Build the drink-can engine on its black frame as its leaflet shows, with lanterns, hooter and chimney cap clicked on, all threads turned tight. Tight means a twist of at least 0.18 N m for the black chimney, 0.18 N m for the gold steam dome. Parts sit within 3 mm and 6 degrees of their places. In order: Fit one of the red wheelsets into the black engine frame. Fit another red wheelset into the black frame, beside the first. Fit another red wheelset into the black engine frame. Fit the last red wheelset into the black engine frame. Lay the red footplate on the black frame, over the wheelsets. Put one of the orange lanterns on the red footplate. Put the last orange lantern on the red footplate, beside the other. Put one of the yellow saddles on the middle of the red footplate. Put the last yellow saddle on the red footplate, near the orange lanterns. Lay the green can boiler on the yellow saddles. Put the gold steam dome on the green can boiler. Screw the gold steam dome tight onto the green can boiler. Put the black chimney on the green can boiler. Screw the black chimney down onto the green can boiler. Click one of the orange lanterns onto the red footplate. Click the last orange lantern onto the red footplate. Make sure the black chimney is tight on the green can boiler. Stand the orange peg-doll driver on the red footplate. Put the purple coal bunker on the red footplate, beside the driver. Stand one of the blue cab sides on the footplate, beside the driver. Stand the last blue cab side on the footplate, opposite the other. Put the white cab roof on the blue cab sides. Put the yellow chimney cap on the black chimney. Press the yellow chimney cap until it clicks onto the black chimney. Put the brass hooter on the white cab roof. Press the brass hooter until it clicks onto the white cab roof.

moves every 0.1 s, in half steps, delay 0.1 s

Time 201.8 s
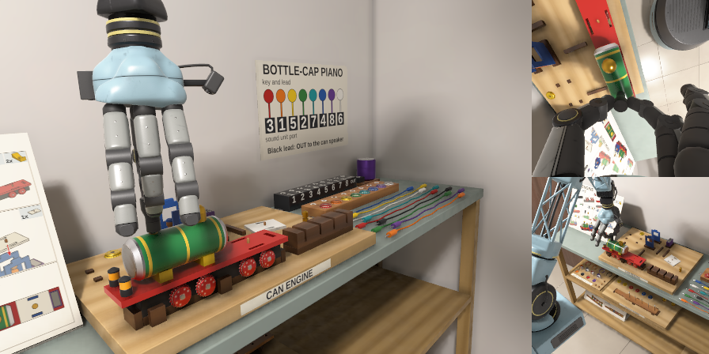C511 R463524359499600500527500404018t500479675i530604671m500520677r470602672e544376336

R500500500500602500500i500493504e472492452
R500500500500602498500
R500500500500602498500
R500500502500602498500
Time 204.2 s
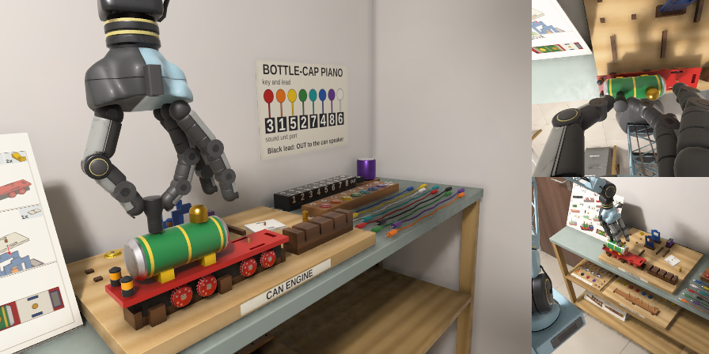C511 R463524359499600500584501555017t500479675i530595676m500520677r470595676e513384283

hold
Rm500463480
Rt500512496m500481493
R502500502500500500500t500499500m500499500
Rm500501500
hold
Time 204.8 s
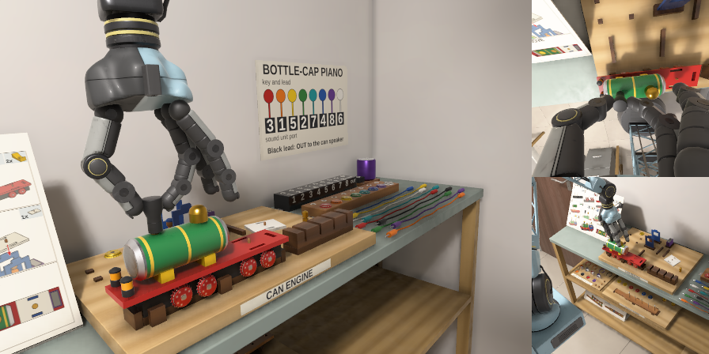C511 R463524359499600500584501554020t500477675i530595676m500520678r470595676e513384283

R502500500t500500499
Ri500502499m500502500r500502499
Rt500496500i500506497m500506500r500505498
Rt500492500i500517491m500508500r500515492
Rt500491500i500520488r500517490
Rt500495500i500519488r500516490
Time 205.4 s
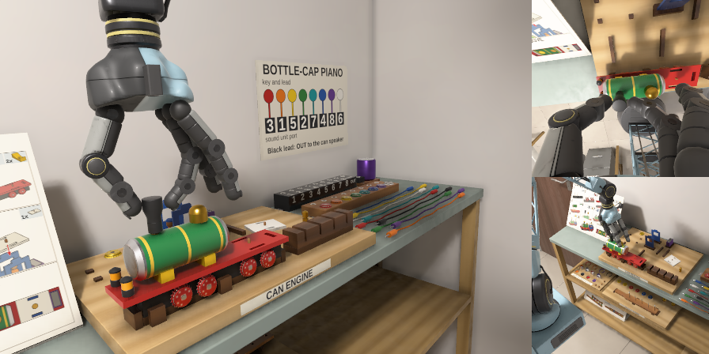C511 R463524359499600500584501555030t500472675i530602673m500526678r470601673e513384283

Ri500513491r500512492
Rt500500501i500508493r500509493
Ri500504496r500508494
R500498500i500503497
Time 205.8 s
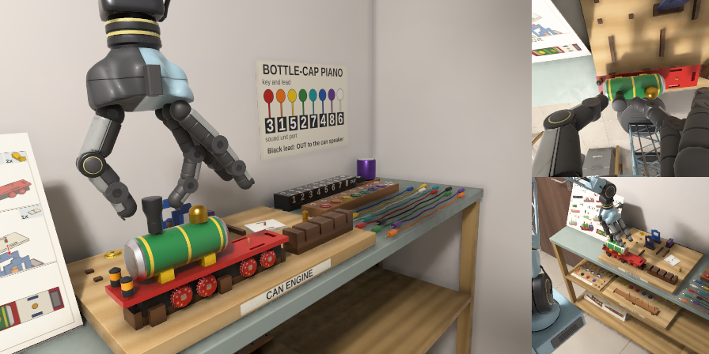C511 R463524359499600500584501555039t500467675i530622659m500529678r470619662e513384283

R500496500
R500496500
R500492500500492500500i500505496
R500488500500480500500
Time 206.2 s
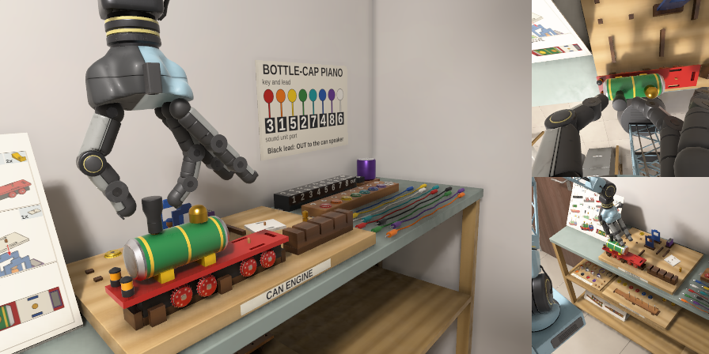C511 R463524359499600500584501555039t500467676i530621660m500529678r470624657e513384283

R502484500500456500500i500503497e513486509
R502486500500426500500
R500488500500408500500r500500499
R500492502500404500500
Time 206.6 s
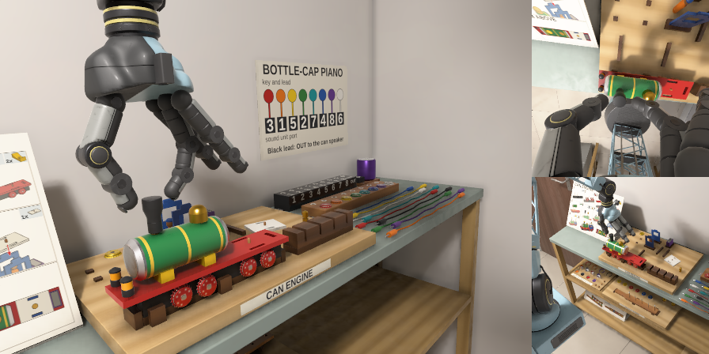C511 R463521359499600500561500579039t500467676i530625657m500529678r470624657e516380285

R502498500500404500500r500501498
R500500500500404500500r500503497
R502500500500404500500r500503497
R502498502500404500500e523488536
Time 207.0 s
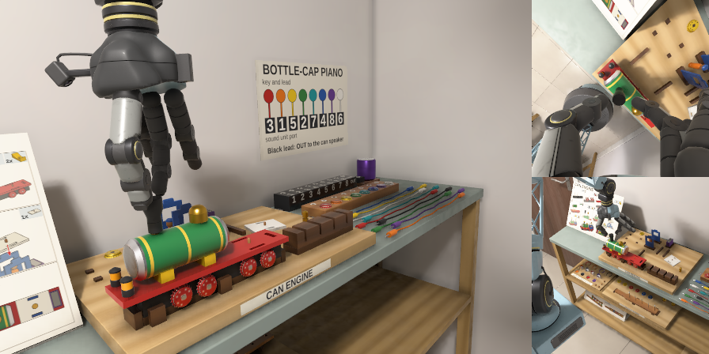C511 R463520359500600501494499600039t500467676i530625657m500529678r470620661e522376294

R500498500498402500500r500503497
R500500500498402500500r500503497
R500498502500404502500r500506495
R502498500500404502500
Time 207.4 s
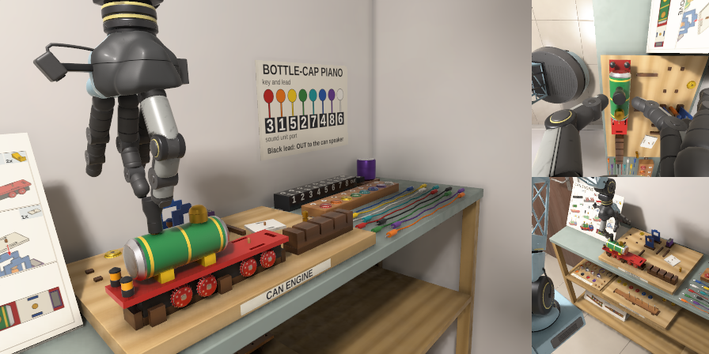C511 R463520359500600500428500570039t500467676i530625657m500529678r470618663e527374303

R500500498500400500500r500507493e521494534
R500500500500400500500r500503497
R500500500500400500500r500502498
R502498502500398500500
